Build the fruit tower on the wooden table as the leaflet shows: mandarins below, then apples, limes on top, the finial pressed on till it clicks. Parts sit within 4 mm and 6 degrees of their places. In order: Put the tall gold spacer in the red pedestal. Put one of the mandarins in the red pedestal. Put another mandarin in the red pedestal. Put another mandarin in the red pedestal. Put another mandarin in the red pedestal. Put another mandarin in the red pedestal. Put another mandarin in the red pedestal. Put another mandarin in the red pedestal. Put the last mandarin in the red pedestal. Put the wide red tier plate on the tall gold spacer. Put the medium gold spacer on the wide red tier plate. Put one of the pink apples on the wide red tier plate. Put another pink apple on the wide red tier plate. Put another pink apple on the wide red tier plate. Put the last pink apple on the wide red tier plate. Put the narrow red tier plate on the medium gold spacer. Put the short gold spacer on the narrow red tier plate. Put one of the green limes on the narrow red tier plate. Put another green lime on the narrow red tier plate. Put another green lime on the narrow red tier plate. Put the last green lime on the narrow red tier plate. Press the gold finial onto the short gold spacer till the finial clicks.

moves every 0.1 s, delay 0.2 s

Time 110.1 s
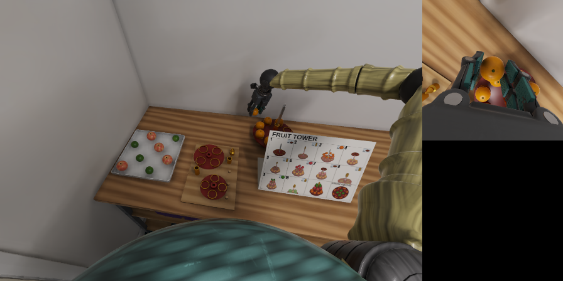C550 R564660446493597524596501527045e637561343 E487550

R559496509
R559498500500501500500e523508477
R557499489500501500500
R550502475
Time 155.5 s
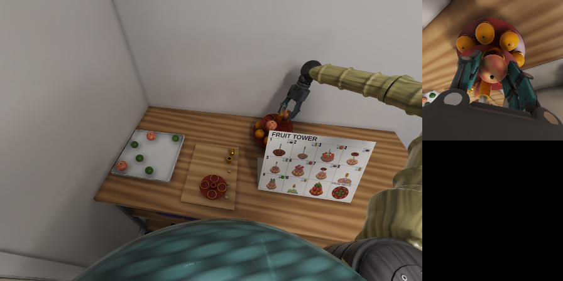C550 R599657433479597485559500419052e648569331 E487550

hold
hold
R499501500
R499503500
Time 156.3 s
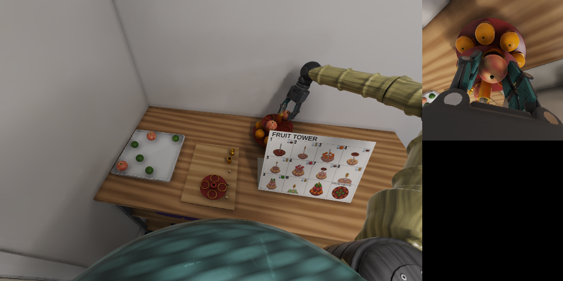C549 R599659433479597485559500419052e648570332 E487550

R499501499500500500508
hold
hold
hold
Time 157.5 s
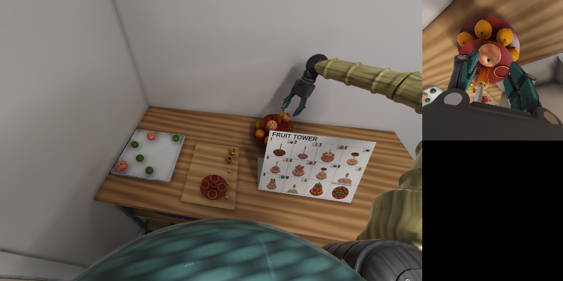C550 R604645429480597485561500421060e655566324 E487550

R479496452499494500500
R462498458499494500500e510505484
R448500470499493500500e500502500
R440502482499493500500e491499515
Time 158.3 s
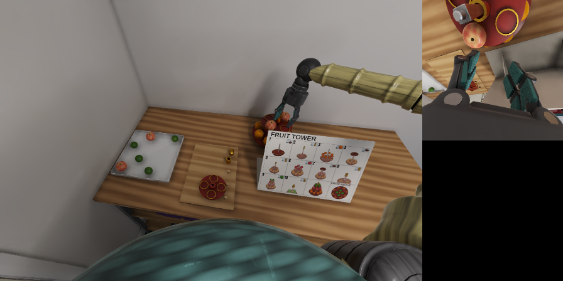C550 R575643404483597481574500433060e653564322 E487550

R438514508500494501500
R439514509500494501500
R441515509500494501500
R442515508500494501500e460507535
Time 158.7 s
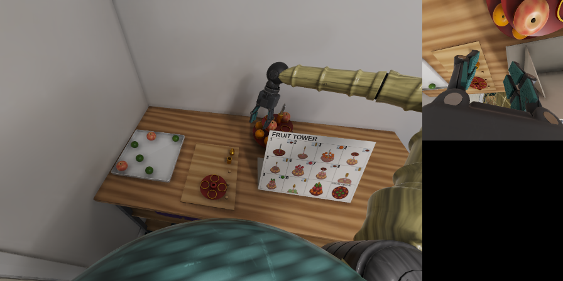C549 R550648407485597479580499440060e641564340 E487550

R439513508501494500500
R436513507501494500500
R436513507501494500500
R438514508501494501500
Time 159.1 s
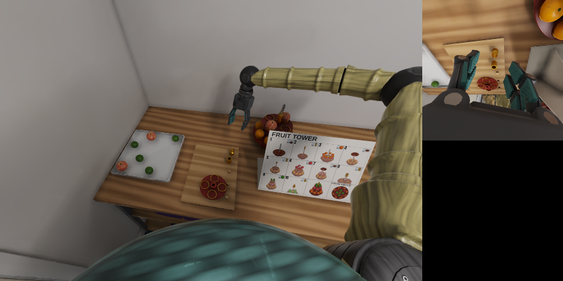C550 R523654410487597478585499448060e621566355 E487550

R439513509501494501500e449511526
R439513508501494501500
R437514507500494500500
R437512508501495500500
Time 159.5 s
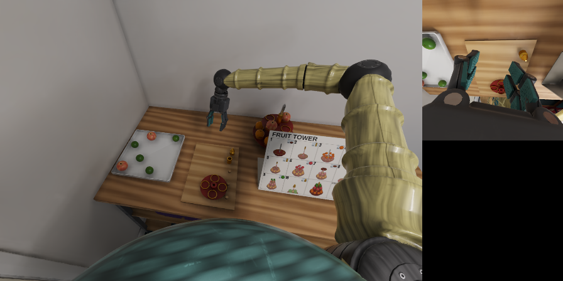C550 R497660414489597477590500456060e598570367 E487550

R437513508501494500500
R438513508501494501500
R439513508501494501500e440516509
R438514508501494500500e438518505
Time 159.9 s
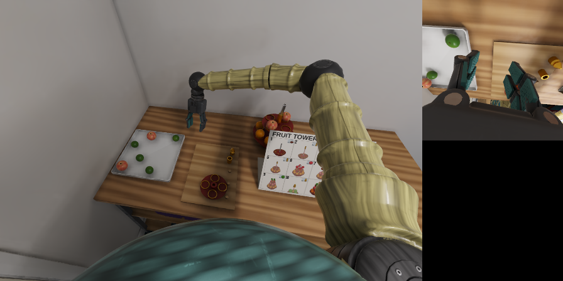C549 R470665417491597475593499464060e572574375 E487550

R437514508501494500500
R438514508501494500500
R439512509501494501500
R439513508501495501500
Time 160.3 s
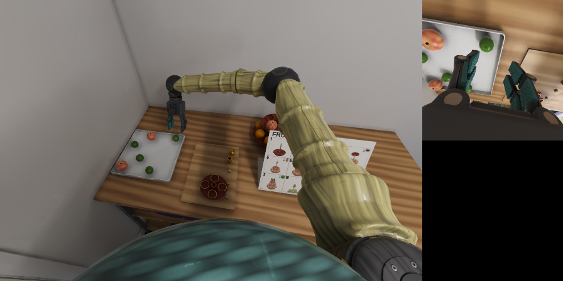C550 R444671420494596474596499473060e543582376 E487550

R442513508501495500500
R446512507502495500500
R458509505502496500500
R473506503501497500500
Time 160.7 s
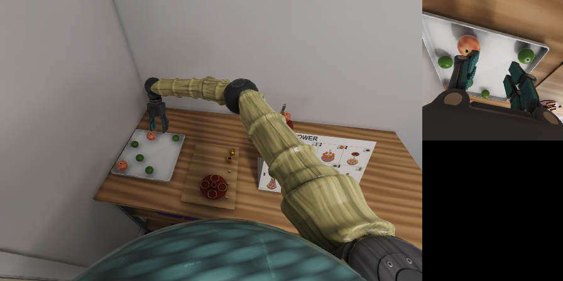C550 R418677424495596473598499481060e511591368 E487550

R488503503
R497501502
hold
hold
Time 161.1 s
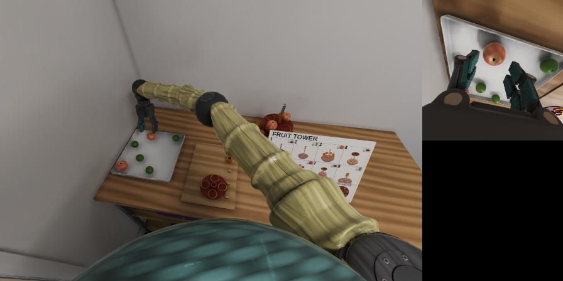C549 R408679425496596474599500485060e498594363 E487550

R500500500501500500500
hold
R500501500
R500505500
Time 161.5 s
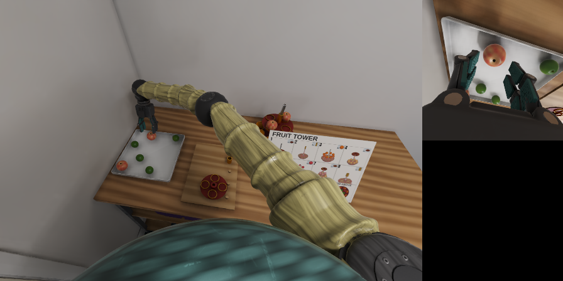C549 R408679425496597475599500485060e499594364 E487550

R500512500
R500520499
R500522499
R500521500
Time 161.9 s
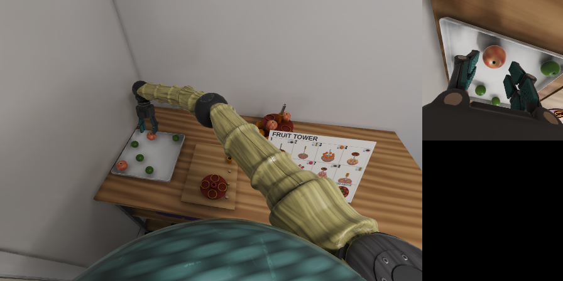C549 R408683425496597475599500485060e497597362 E487550

R500516500
R500510500
R500504500500500500488
R500502500
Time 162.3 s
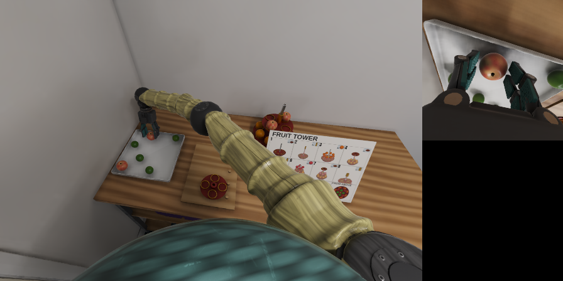C549 R408691425496597475599500485060e493602359 E487550

hold
hold
R500497499
R500491499
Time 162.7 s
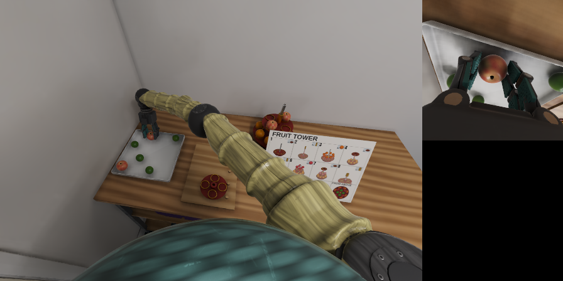C549 R408692425496597474599500485052e493602359 E487550

R501481500
R503470500
R511465501500499500500
R526469502500497500500
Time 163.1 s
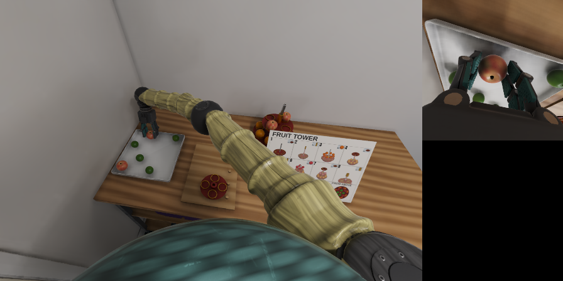C549 R408686425496597475599500485052e498597363 E487550

R541477503499494501500
R554483504499493501500
R562487504499492500500
R563487504499492500500
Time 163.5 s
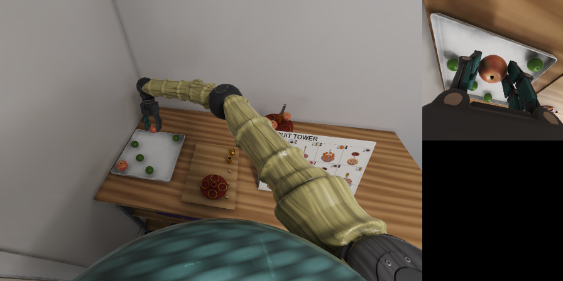C549 R421675426497597476600500491052e520587372 E487550

R563488504498492500500
R563488504498491499500
R564489504499491499500
R563488504499492500500
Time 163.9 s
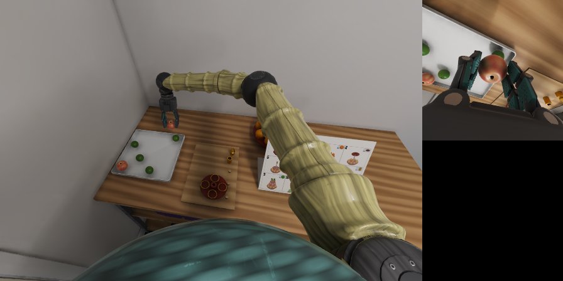C549 R448669428500597475600501502052e546580376 E487550

R563488504499492500500
R563489504499492499500
R563488505499491499500
R564488504499491500500e549491491
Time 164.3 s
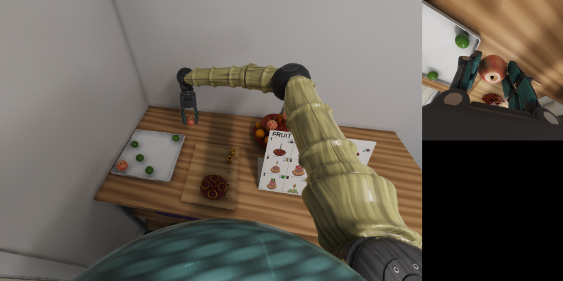C549 R475665429503597475599501515052e569574375 E487550

R564488504500492500500e549494489
R564488504500492499500
R563489504499492499500
R562489504499491500500
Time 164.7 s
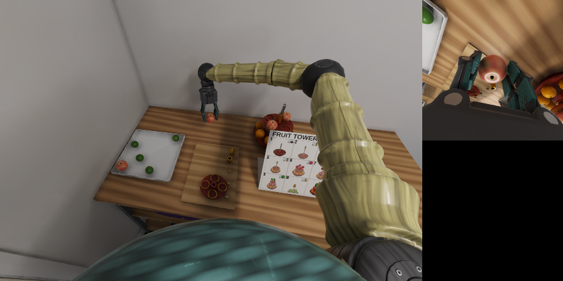C550 R502660431506597476596500527052e590570370 E487550

R562488504500491500500
R563488504500492499500
R563489503499492499500
R561488504499492500500e534496482
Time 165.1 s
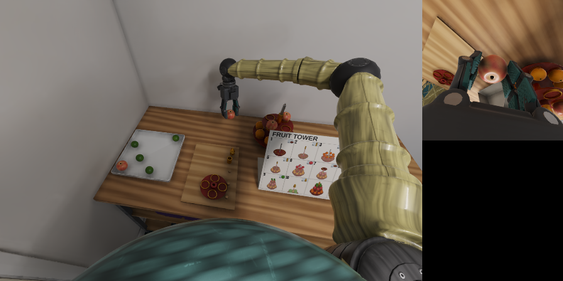C550 R529655433509597477592500539052e608566363 E487550

R561488504500492500500e534496480
R562488504500492499500e532497480
R560489503500492499500
R554494503500493499500
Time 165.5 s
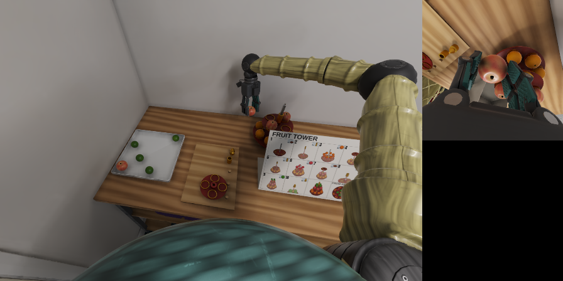C550 R556650435512597478587501550052e623564354 E487550

R542503502500494499500
R525512502500496500500
R512519501
R503517500
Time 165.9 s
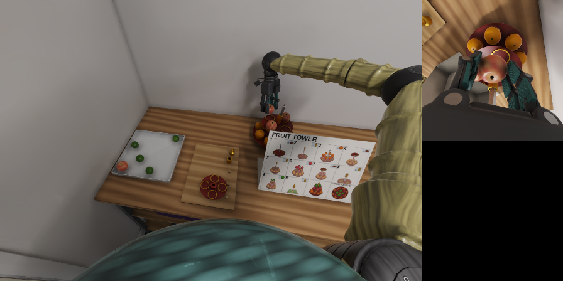C549 R577651436514597479581500558052e630566349 E487550

R500511499
R499504499
hold
hold
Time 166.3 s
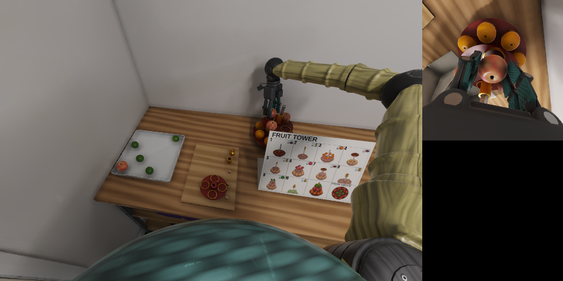C550 R579657436515597479581500559052e630568349 E487550

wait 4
R500500500
hold
hold
hold
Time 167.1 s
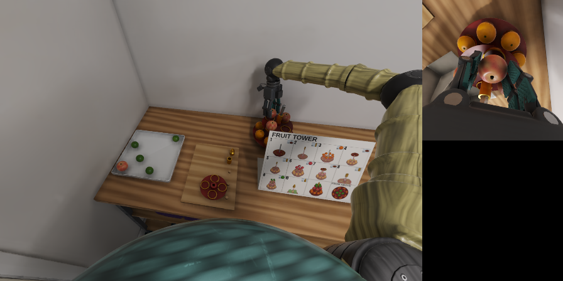C550 R579657437515597479581500559052e630568349 E487550

R499501499
R499503499
R499507499
R499508500
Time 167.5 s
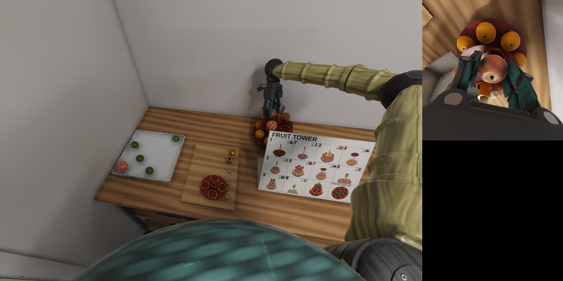C549 R579658437515597479581500559052e630568349 E487550

R499506500
R499504500500499499510
R499502499500499499508
R499500499500500500500
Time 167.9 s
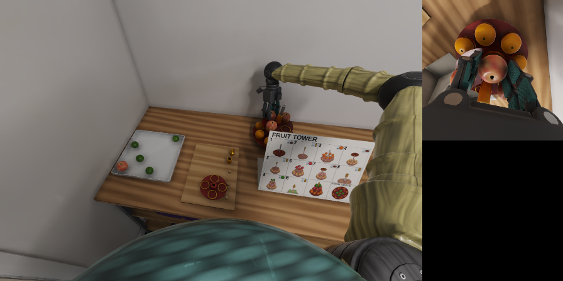C550 R579661437515597479581500559055e629569350 E487550

hold
R500498500
R500493500
R498485499
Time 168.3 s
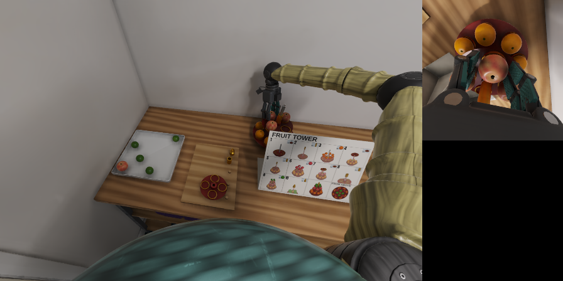C550 R579661437515597479581500559060e629569350 E487550

R494476498501499500500
R487471496501497501500e504492496
R473477491500494502500
R457486486500491503500
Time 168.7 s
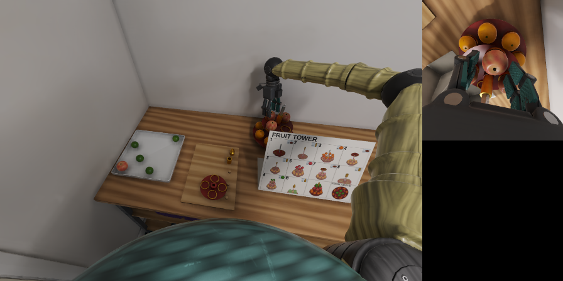C549 R577652436515597480579500561060e630565349 E487550

R446494483500489504500
R441499482500487505500
R439503481500487505500e484504512
R440506481501487505500
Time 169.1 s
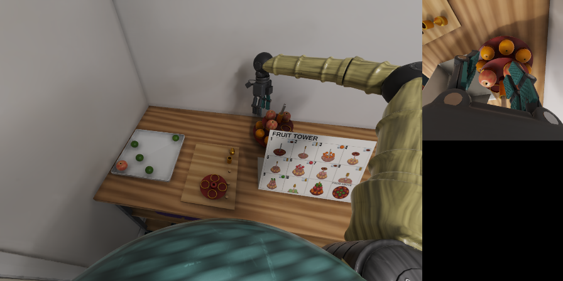C549 R556648429512598483568504573060e626563352 E487550

R440509481501487506500
R439510480500487506500
R440510480500487505500
R439511480501486506500e474509515
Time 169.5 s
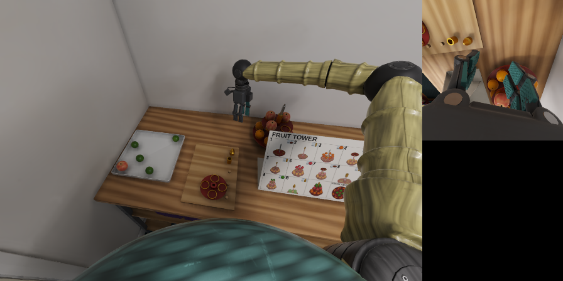C550 R530652421508599486553508585060e617565358 E487550

R440511481501487506500e472510515
R439511480501487506500e468510516
R440511481501487505500
R440512481501486505500
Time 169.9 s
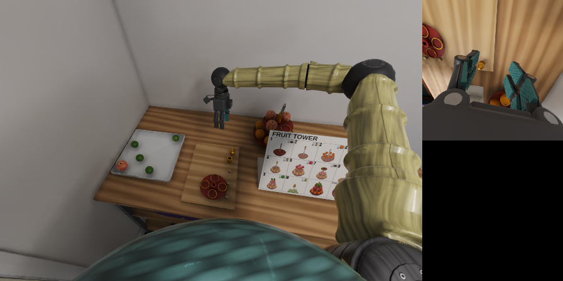C550 R504656412503599488534510594060e605568364 E487550

R440511481501487506500e464512514
R440510481500487506500e464514512
R440511481500487506500e460513512
R440511481501487506500e459513510
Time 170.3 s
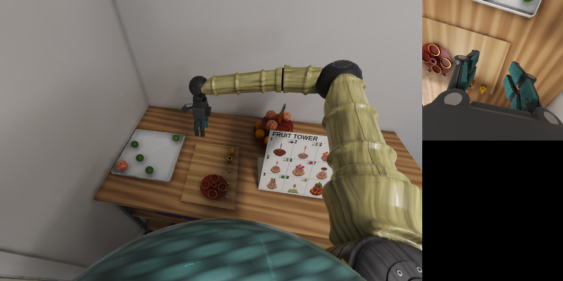C549 R478662404498599489513511598060e588573371 E487550

R440511480501487505500e457515509
R440510481501487506500
R441513480501486506500
R441510482502487506500
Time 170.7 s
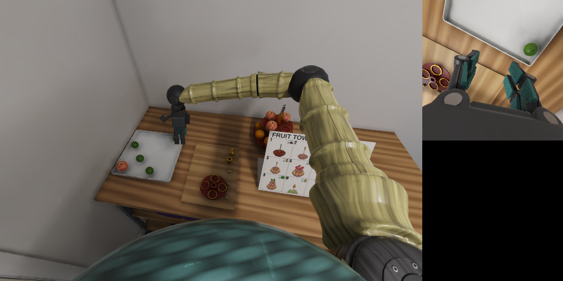C549 R452667395493599489493511599060e569579375 E487550

R440511481502487505500
R440511481501487505500e451516500
R440511481501487506500e454520497
R440511481501487506500
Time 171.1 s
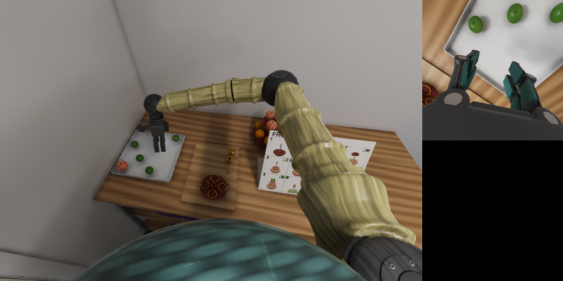C549 R427671387488599488472508596060e549584376 E487550

R441511481501487506500
R440511481501487506500
R442510482502487505500
R447509484502488505500
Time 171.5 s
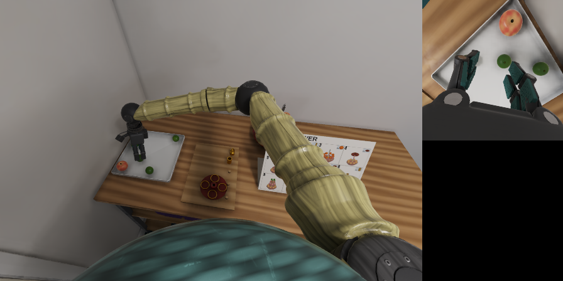C549 R401676378483598486453505588060e527592373 E487550

R460507487501492504500
R475505492501495503500
R489502498
R497501500500499501500
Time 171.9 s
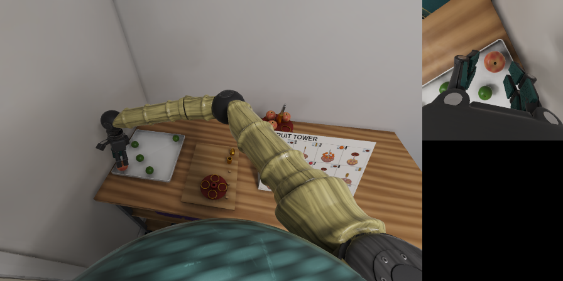C549 R383680372480597485442501581060e511596368 E487550

hold
hold
hold
hold
R501500501
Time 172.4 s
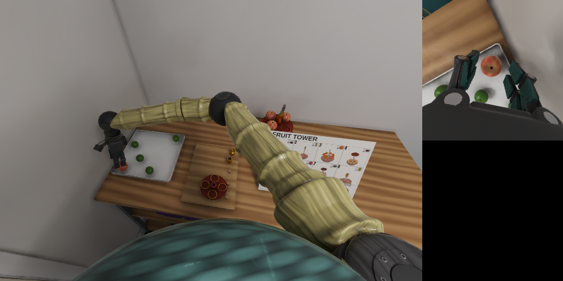C549 R382680372479597485441500581060e510596367 E487550

R502500501
hold
hold
hold
R500504500
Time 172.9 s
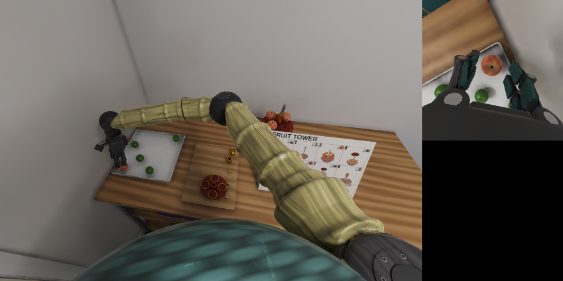C549 R382680373479597485441500581060e511596368 E487550

R500510500
R500517500
R500521500
R500521500
R500517500
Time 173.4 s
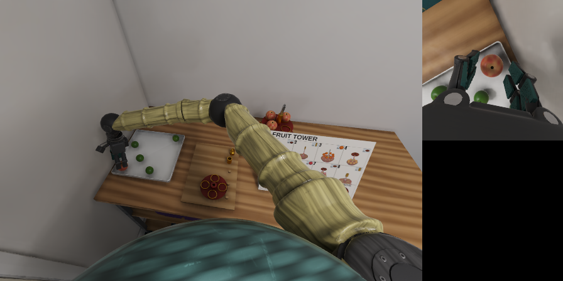C549 R383685373479597484441500581060e510600367 E487550

R500512500
R500507499501500500488
hold
R500500500
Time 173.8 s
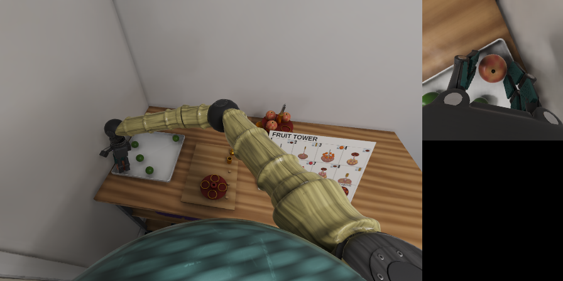C549 R382692373479597484441500581060e509603365 E487550

hold
R500499500
R500494500
R500486500
R502474500
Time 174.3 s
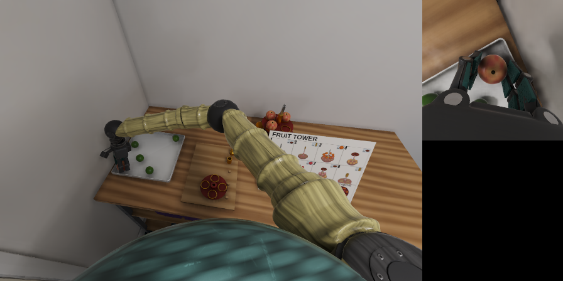C549 R382692373480597485441500581051e509602366 E487550

R506467501500501500500e512486507
R518468503499504500500e525484511
R533476505499507500500e536483514
R547483507499510500500e550484515
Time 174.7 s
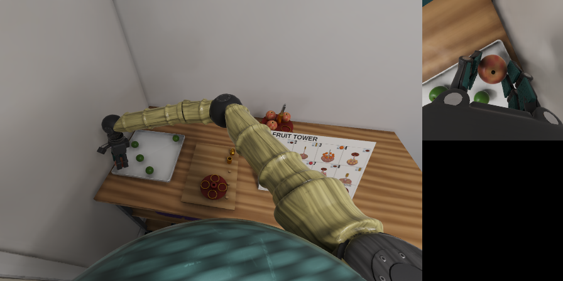C549 R384681373479597486442499581051e515596369 E487550

R557487509499511500500e559487513
R561490509499512500500e563489510
R561491509499512500500e563490506
R561493508499512499500e561490503
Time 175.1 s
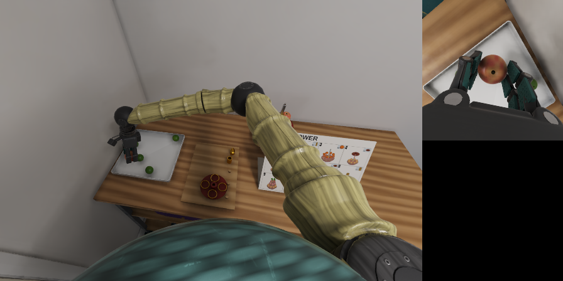C549 R405673376477597489455499589051e539589375 E487550

R562491509500513499500e562488500
R561491508500513499500
R561491509499512499500
R561492509499512499500
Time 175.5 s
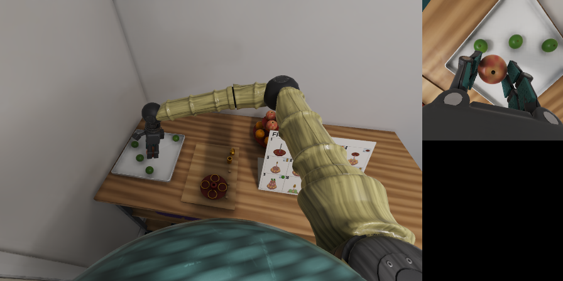C550 R432669380475597494473499596051e566584375 E487550

R562491509499513500500e559491487
R562491509499513500500e561494483
R562492509499512499500e557494481
R561491509500512499500e556491478
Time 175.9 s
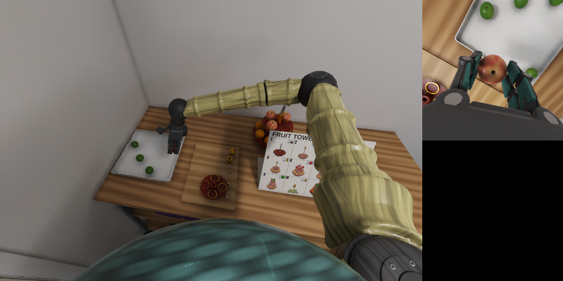C549 R458665384474597498491500600051e592580369 E487550

R560491508500513499500e555493475
R561490509500513500500
R562492509499513500500
R562491509499513499500
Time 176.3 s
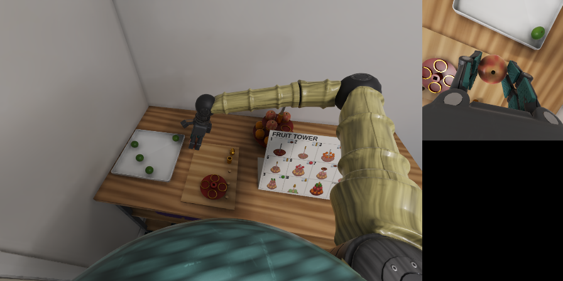C549 R484662388474597503510499600051e616577359 E487550

R560492508500512499500e546495466
R560491509500512499500e545496464
R561491509500512499500e541496463
R560491508500512500500e538497462
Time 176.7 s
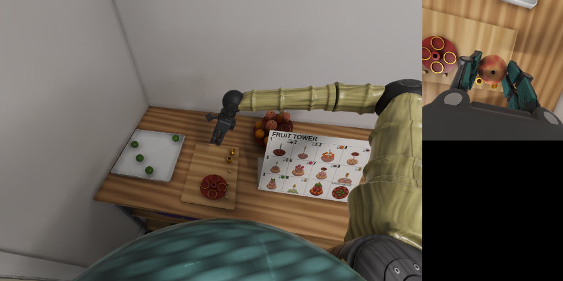C550 R511659392475597508528500596051e637575343 E487550

R560490509500513500500e536495461
R561492508500513499500e534497460
R560490509500512499500e531499460
R560491508500512499500
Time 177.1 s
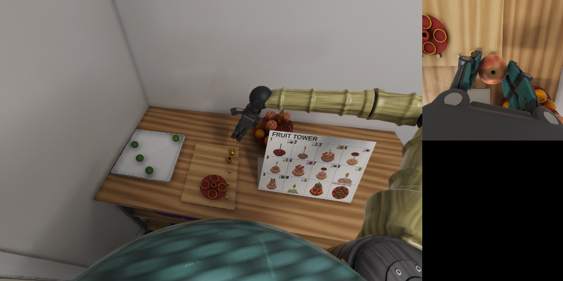C550 R537654396477596512546500589051e653573326 E487550

R560491508500513500500
R560490509500513500500
R560490509500512499500
R558491511500512499500
